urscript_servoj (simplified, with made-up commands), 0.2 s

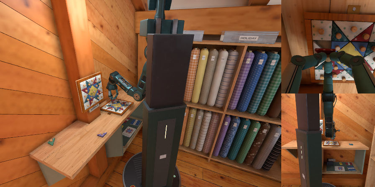R joints -44 12 110 -13 -85 -162, 391 269 70, -1 0 -100, -92 -40 1, 8, tips 0 -12 151, 11 6 151, -10 6 151. Torso joints 682. Base. Camera -746 324 635, 87 -25 -42, -27 -96 1
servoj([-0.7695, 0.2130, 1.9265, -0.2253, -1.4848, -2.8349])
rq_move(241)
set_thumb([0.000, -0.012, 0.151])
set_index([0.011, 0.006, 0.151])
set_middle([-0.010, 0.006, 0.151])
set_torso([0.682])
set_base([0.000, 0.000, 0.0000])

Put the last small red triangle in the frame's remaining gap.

servoj([-0.7496, 0.2336, 1.8887, -0.2165, -1.4571, -2.8478])
rq_move(255)
set_thumb([0.000, -0.001, 0.145])
set_index([-0.005, -0.003, 0.142])
set_middle([0.006, -0.003, 0.142])
set_base([0.000, 0.000, -0.0003])
